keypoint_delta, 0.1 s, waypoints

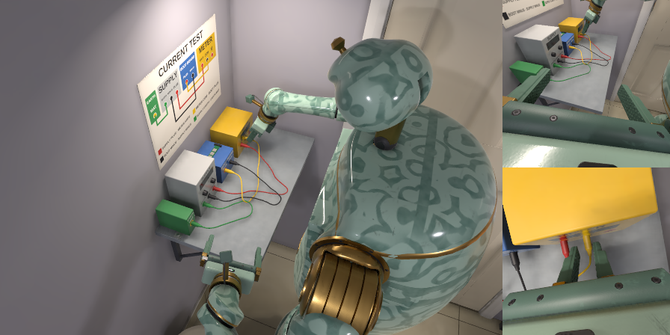R -1 929 1055, -41 90 18, 39 -1 92, 23. L -44 804 499, 9 32 94, 96 21 -17, 110. Base. Camera 993, 0 72 69, 100 0 0

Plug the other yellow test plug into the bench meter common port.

R513471477499499500498499500 L501500500499499501498499499 B500500500
